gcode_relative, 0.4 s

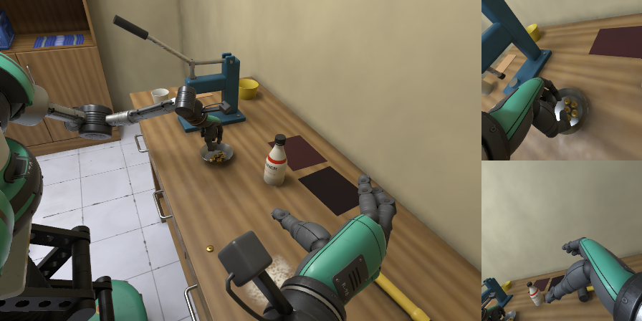R 515 -358 1188, 38 87 -32, 90 -25 36, 96, tips 15 -12 123, 21 106 124, 4 106 125, -13 107 122, -28 104 102. L 576 170 894, 10 -20 -97, -66 -75 9, 12, tips 17 -28 106, 18 -65 108, 6 -44 74, -10 -40 66, -21 -39 59. Camera 300 -540 1454, 36 69 -63, 91 -42 5

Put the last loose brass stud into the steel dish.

T2 G91 G1 X-32.5 Y-63.8 Z12.7 A-1.7 B-2.4 C-8.8 S15.9
T2 M100 (thumb) 0.0 1.0 0.0
T2 M100 (index) 0.0 -1.0 0.0
